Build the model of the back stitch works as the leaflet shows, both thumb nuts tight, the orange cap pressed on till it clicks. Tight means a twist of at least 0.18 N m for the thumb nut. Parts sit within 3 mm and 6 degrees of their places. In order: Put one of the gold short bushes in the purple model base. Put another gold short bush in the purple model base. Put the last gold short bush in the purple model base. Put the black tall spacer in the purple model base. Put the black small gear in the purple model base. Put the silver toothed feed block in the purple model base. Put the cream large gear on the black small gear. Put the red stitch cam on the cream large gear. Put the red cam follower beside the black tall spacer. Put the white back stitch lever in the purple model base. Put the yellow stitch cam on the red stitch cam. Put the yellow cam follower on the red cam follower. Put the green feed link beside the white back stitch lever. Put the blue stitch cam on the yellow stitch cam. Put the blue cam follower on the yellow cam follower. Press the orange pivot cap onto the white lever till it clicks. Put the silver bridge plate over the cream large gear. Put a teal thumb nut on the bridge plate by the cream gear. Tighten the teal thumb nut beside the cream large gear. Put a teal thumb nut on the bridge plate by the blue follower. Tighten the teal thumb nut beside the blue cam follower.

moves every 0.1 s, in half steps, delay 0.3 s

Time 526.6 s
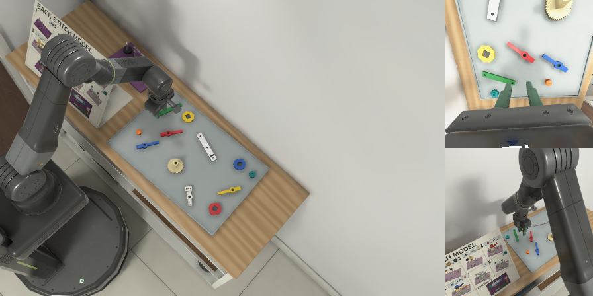C567 R484860431500600501439500420032e431731401

R533500397
R533502402497496500500
R528508409499496501500
R520518430500496500500
R513524452
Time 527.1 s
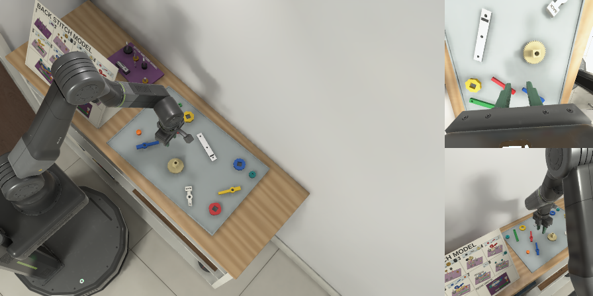C567 R494860403500600501443501418032e438729387

R507520478499498499500
R500512494
hold
R497500500
hold
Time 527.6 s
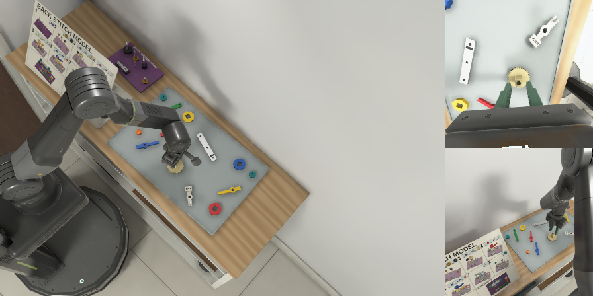C567 R499865386500600500446500416032e446731380

hold
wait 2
R496498501
R494498503
hold
hold
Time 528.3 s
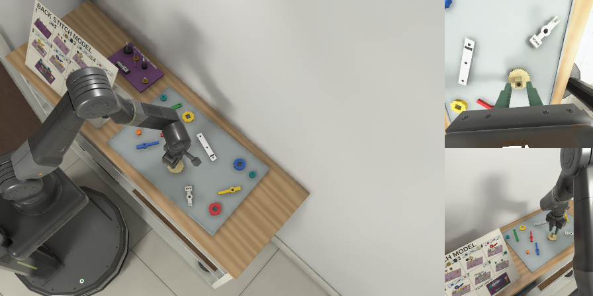C567 R499866386500600500446500416032e446732381

hold
R497508500
R496516501500498500500
R496526501
R497528500
R497526500
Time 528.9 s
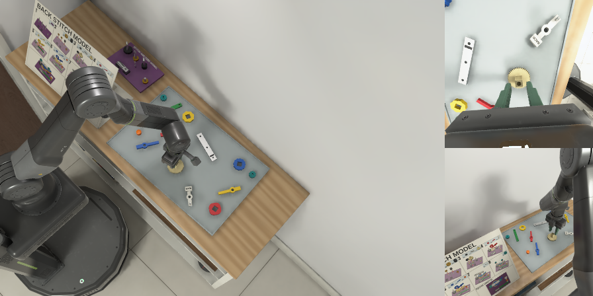C567 R499867387500600500446500416032e446732381

R497520500
hold
hold
R497498500500500500468
hold
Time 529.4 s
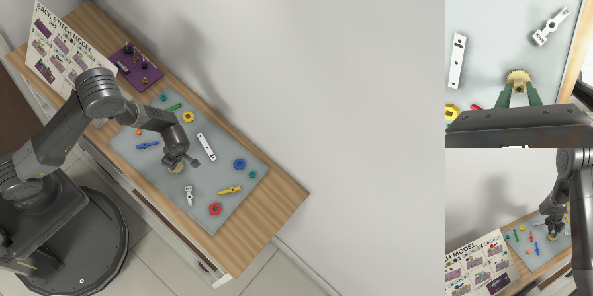C567 R499874387500600500447500415032e450736383

hold
hold
hold
hold
hold
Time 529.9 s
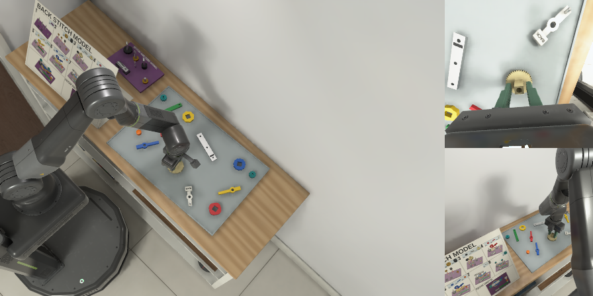C567 R499874387500600500447500415020e450736383

hold
R497486500500498500500
R495472507500494500500
R490460531501488499500
R485458557500480500500
R479464581500474500500
R476472592500472500500
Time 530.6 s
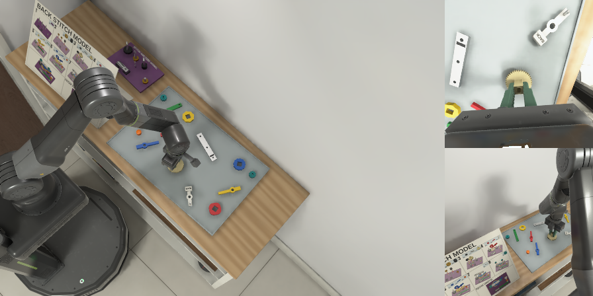C567 R499871388500600500449500414017e449735383

R473478598500470500500
R471480599500470500500
R471480599500470500500
R473480598503470500500
R470482598503470500500
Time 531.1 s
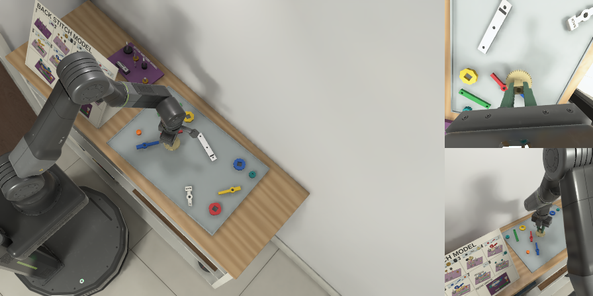C567 R494863409500600500470500405017e439731392

R470482598500470500500
R470482598500470500500
R467482598500470500500
R466482596501470501500
R466480596501470501500
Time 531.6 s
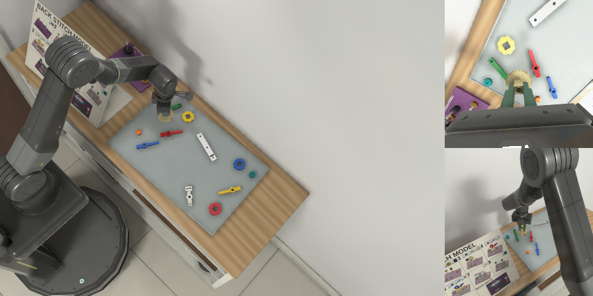C567 R486858436500600500498500400017e431732403

R465482595501470499500
R459482594501470499500
R455480593501470501500
R452480590501470501500
R448482585500470500500
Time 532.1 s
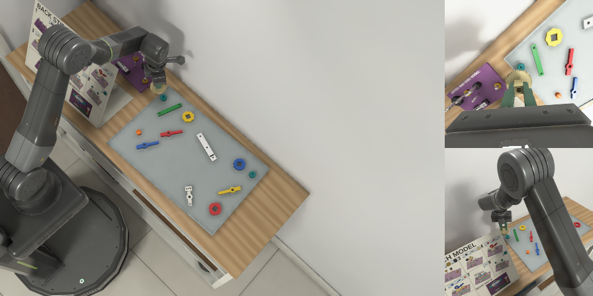C567 R478853463500600500527500404017e424736415

R442484582500470500500
R440486579501470499500
R442494572503472500500
R449512563501474501500
R461528549500478500500
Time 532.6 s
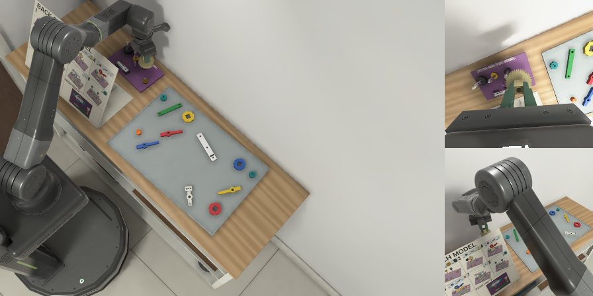C567 R464849488500600499553499415017e416742425

R477534529500486500500
R491528508501494501500
R499514499
hold
hold
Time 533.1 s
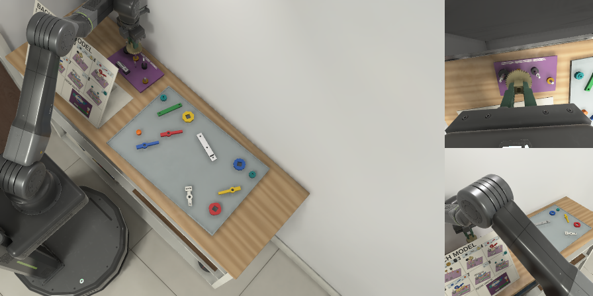C567 R452853504500600499570499429017e411750434

hold
hold
R502498496
R503498494
hold
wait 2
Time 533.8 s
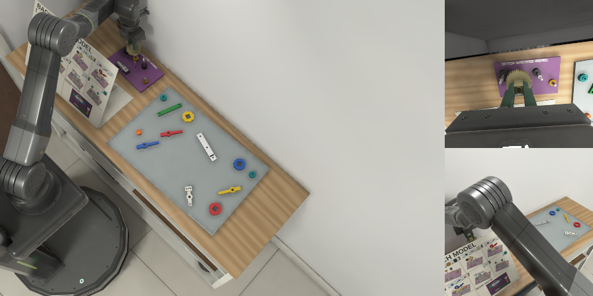C567 R452855504500600500571500429017e411750435

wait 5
R500500497
R502504496
R502510496
R500516497501498499500
R500518497
R500516497500500500500
R500508497
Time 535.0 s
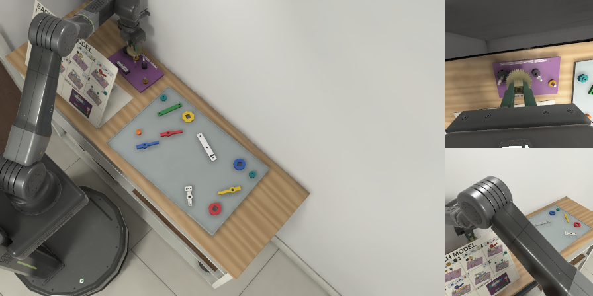C567 R453857504500600500570500429017e411751435

R500502497
hold
hold
R500510497
R500522497
R500534497
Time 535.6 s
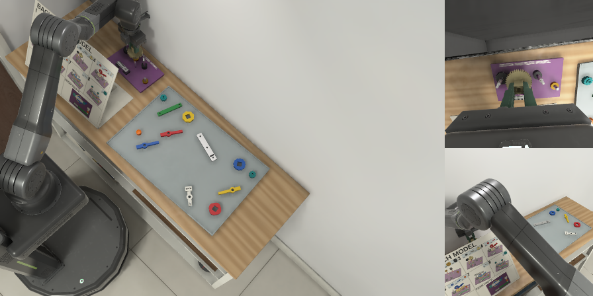C567 R453860504500600500571500429017e412752436

R500538497
R500530497
R500518497500500500510
R500506497500500500509
hold
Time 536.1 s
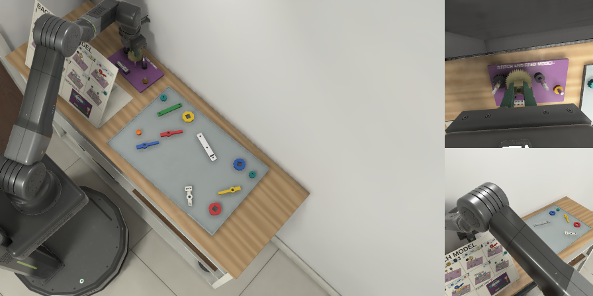C567 R453867504500600500571500429017e412756438

hold
hold
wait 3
R500486497
R502468496
R505444490
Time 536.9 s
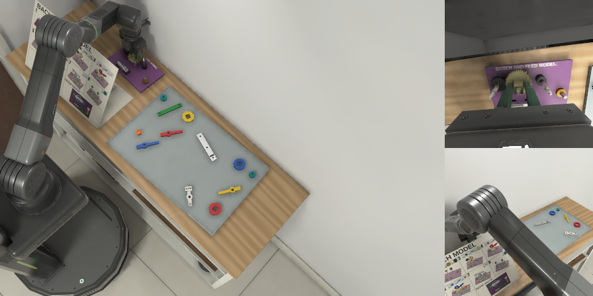C567 R453870504500600500571500429026e413758439

R511430479500498500500
R527440456
R545460434500498500537
R558482418500496500500
R559498411500496500500
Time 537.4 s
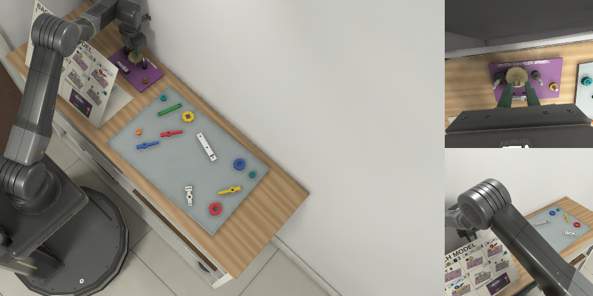C567 R454860502500600500571500430026e412751435

R561506409500496500500
R559506408
R557506408500498500500
R557508408499496499500
R557508408499496499500
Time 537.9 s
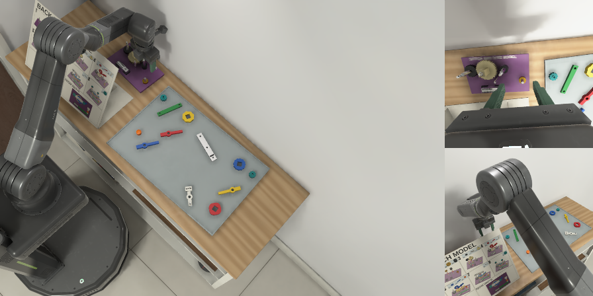C567 R468856481500600500574500432063e420742424

R555508406500496500500
R554508405
R551508405499498499500
R551508405499496499500
R551508405
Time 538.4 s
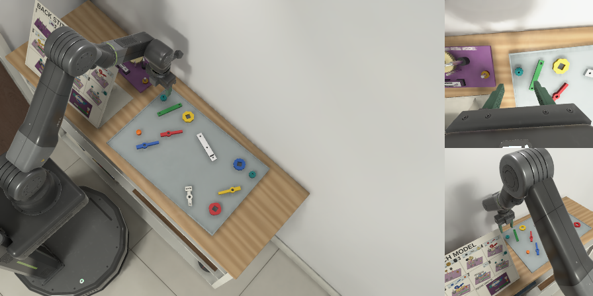C567 R484858456500600501576501435063e429738413

R551508405500496500500
R548506404
R547506403499496499500
R547508403499496499500
R545508404
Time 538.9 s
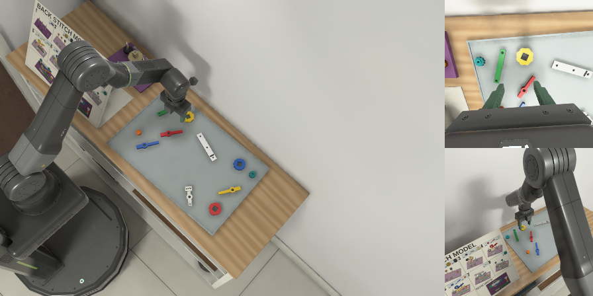C567 R498861430500600501578501437063e439736401

R544508403500498500500
R544508403500496500500
R543508401499496499500
R543508401499496499500
R544506403
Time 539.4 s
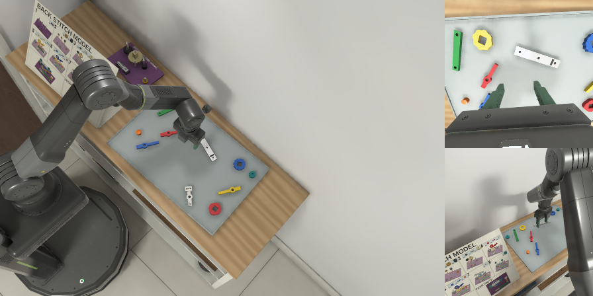C567 R511863403500600501580501439063e449737388

R544506403499498499500
R541508403499496499500
R541508403500496500500
R543508404500496500500
R541510408
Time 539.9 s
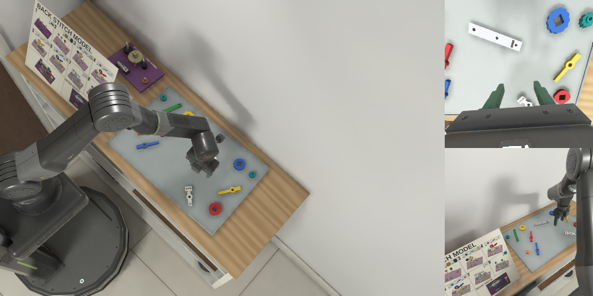C567 R523866376500600500582500442063e458741374

R535514417499498499500
R527520435499498499500
R518524457
R507520480
R500512494
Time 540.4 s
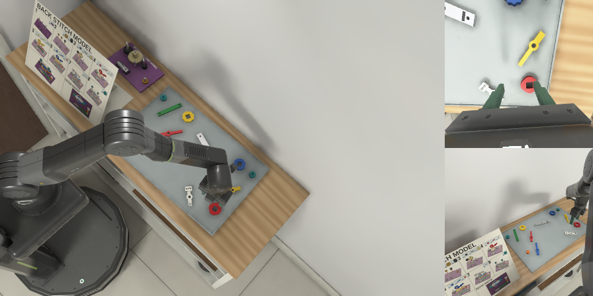C567 R535869351500600501583501445063e467748360

R497504500
hold
hold
R497498500500498500500
hold
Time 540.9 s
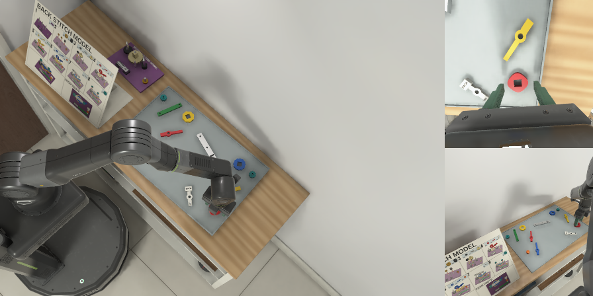C567 R537874345500600500584500445063e470752357

R499504501500502500500
R499514501
R497522500500502500500
R496522501
R497516500
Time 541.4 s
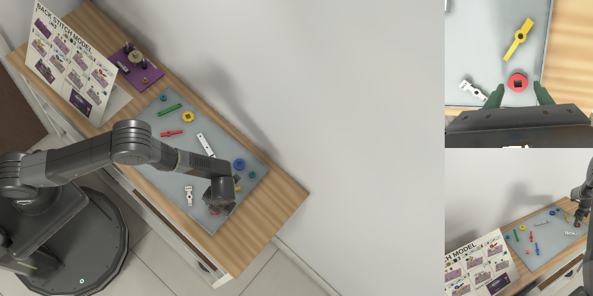C567 R537875345500600500584500445063e470752357

hold
R497500500
R497498500500500500460
R497498500500500500460
R497498500500500500460
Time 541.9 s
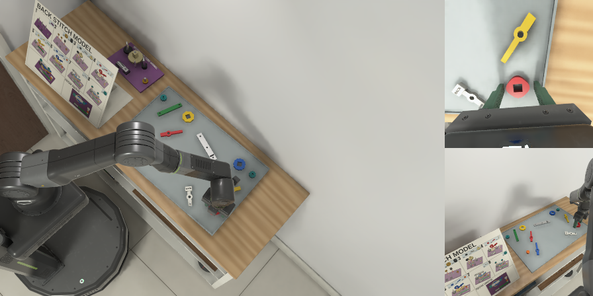C567 R537879345500600500583500445063e472755358

R497498500499500499460
R499498501499500499490
R499498501500500500490
R497498500500500500490
hold
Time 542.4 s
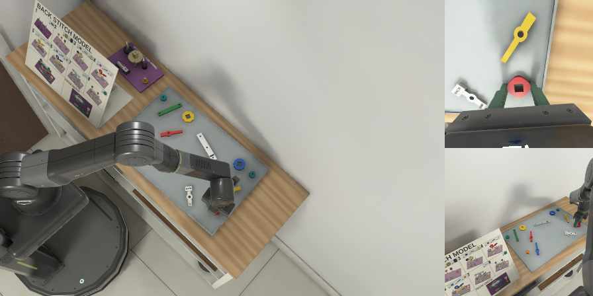C567 R537879345500600500583500445048e472755358

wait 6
R496498501
hold
hold
hold
R497484503
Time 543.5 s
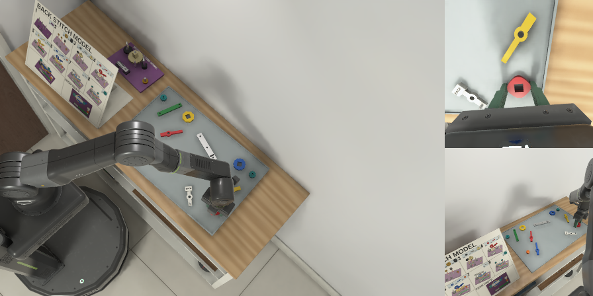C567 R537879346500600500583500445048e472755358

R492470510
R482460533501502499500
R470460560
R461466579500504500500
R455476590
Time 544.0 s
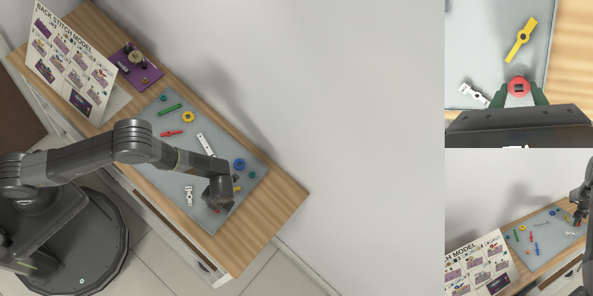C567 R536875347500600500583500444048e471753358

R453484594501502501500
R453486597501504501500
R453486597
R453484597500502500500
R452486596500502500500
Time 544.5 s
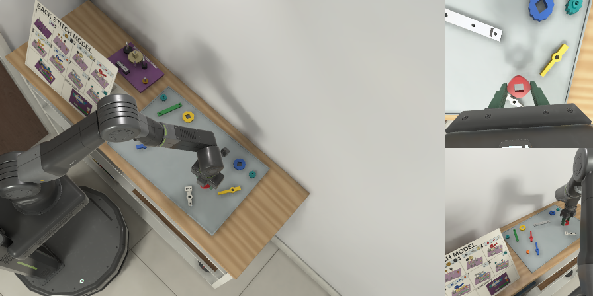C567 R526869370500600500581500442048e462744370

R449486595500504500500
R450486597
R452486596501502501500
R452484596501504501500
R452484596
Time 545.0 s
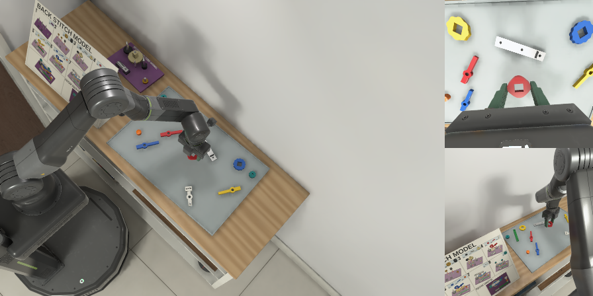C567 R513865397500600499580499439048e452739384

R449486595501502499500
R449486595501504499500
R449486595
R450486594501502501500
R449486593501502501500
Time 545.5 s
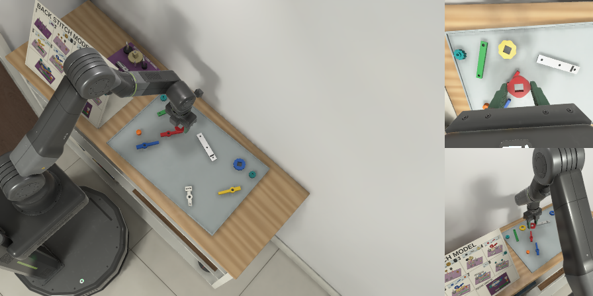C567 R501862424500600500578500437048e442736397

R449486593500504500500
R446486592
R446486592501502501500
R445486591501502501500
R444486589500504500500
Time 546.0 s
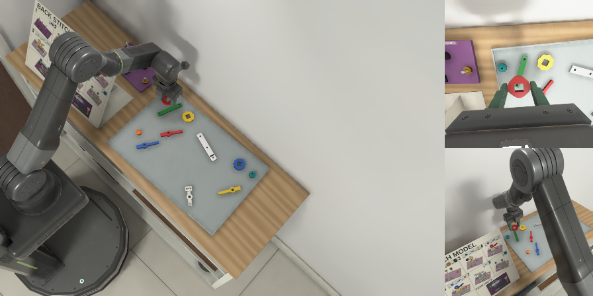C567 R487858450500600499576499435048e432737409

R442486588
R442486588503502500500
R439486588503504500500
R438486586
R441492584500502500500
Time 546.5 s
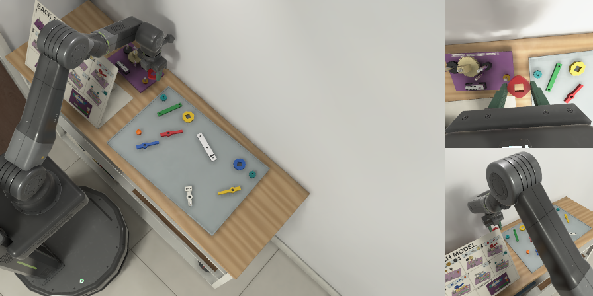C567 R472855475500600499574499433048e423740420

R443498580500504500500
R452516569
R462530554501502501500
R477536529
R491530508
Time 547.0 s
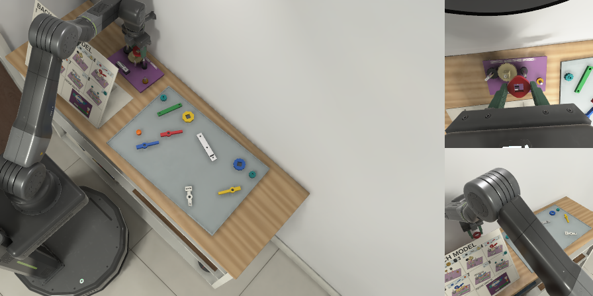C567 R457853498501600499572499431048e413746431

R499516499
R500504497
hold
hold
hold
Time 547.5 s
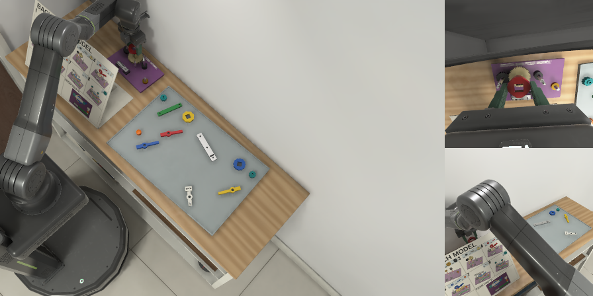C567 R453861504500600500572500430048e412753437

hold
R502498496
hold
R502498496
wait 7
R500500497
R500504497
R500512497
R500518497
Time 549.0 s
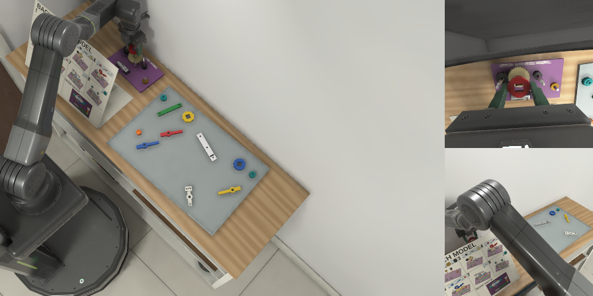C567 R453861504500600500572500430048e412753437

R500520497
R500518497
R500510497
R500502497
hold
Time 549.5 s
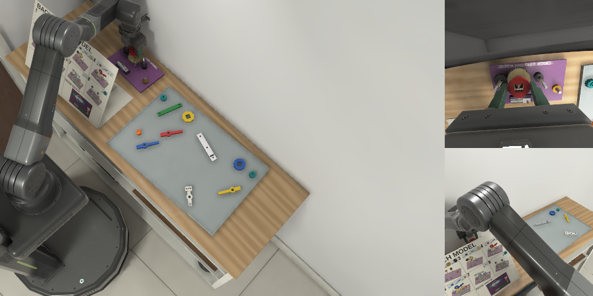C567 R453865504500600500572500430048e412755438

hold
R500506497
R500514497
R500522497
R500524497
R500520497
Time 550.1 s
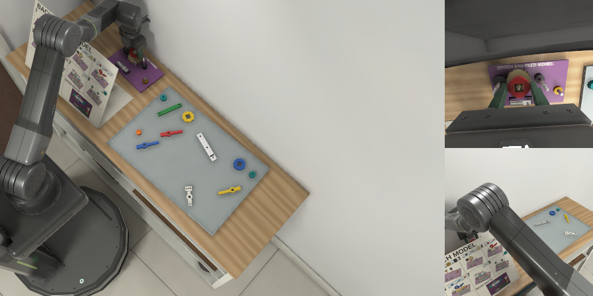C567 R453867504500600500572500430048e412756438

R500512497501500499510
R499504499501500499509
R499500499
hold
hold
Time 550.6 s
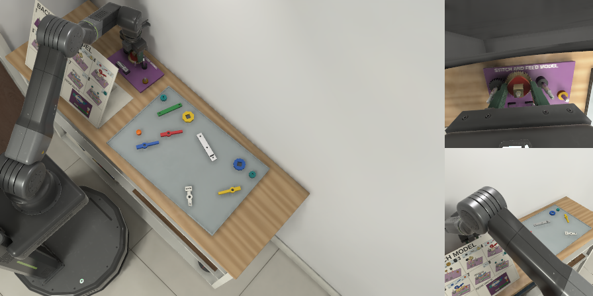C567 R453873504500600500572500430048e413759440

hold
hold
hold
R500486497
R500470497500496500500
R500448497500480500500
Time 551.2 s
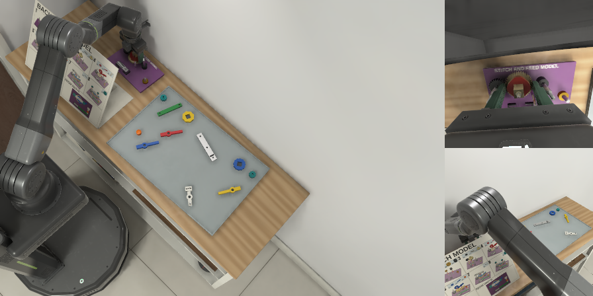C567 R453873504500600500572500430057e413759440

R502432493500460500479
R511432474500446500500
R521446451500438500500
R531472431500434500500
R538498417500434500500
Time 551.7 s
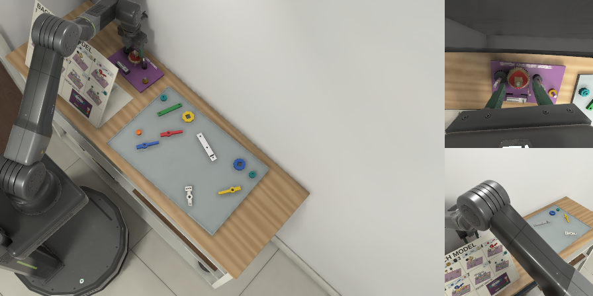C567 R453861503500600500584500446056e412754437

R539512413500434500500
R539512413500432500500
R539512413499432499500
R539512413499432499500
R539512413500432500500
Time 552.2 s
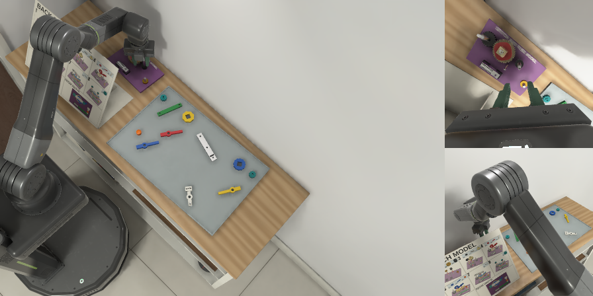C567 R462858483500600501600500506036e416743426

R539514413500432500500
R539514413499432499500
R538512414499432499500
R538512414500432500500
R539514413500432500500
